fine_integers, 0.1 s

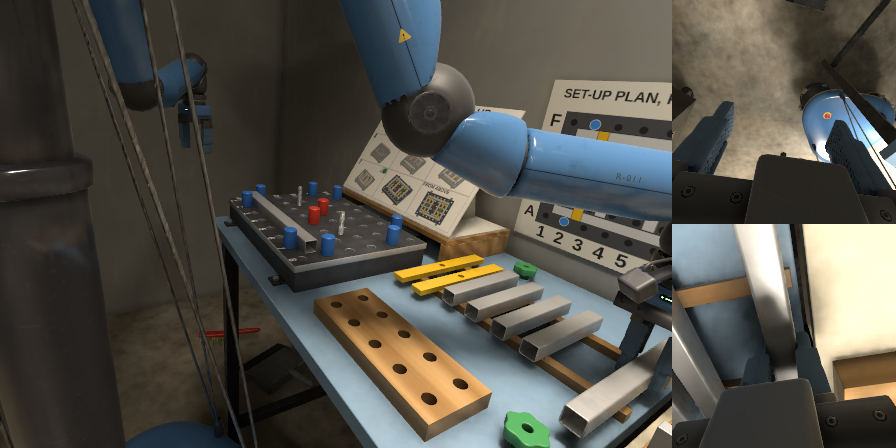R 291 -642 38, 0 0 -100, -41 -91 0, 25. L 433 463 132, 0 0 -100, 0 -100 0, 94. Base. Camera -244 -519 331, 78 52 -34, 58 -81 9
29096,-64238,3777,-30711,6544,-6,2481,43345,46337,13185,-31409,-1,14,9400,0,0,0

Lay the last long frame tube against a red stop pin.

29114,-63841,7180,-30724,6547,-28,1382,43313,46392,13180,-31416,-3,8,9400,1,-13,-2
